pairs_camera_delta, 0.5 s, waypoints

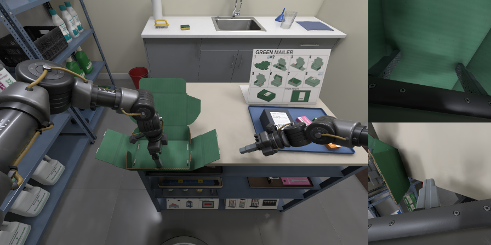R 254 122 689, -76 37 53, 64 51 57, 0. L -103 135 720, 10 67 74, 2 -74 67, 109. Base. Head 0 48. Camera 1522, 0 -67 -74

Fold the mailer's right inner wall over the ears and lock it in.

R: position x=+0 y=+0 z=+0 | L: position x=-9 y=-16 z=-18 rotation rx=+0.0 ry=-0.4 rz=+0.4 grip=+1 | base forward=+0 left=+0 turn_left=+0.0
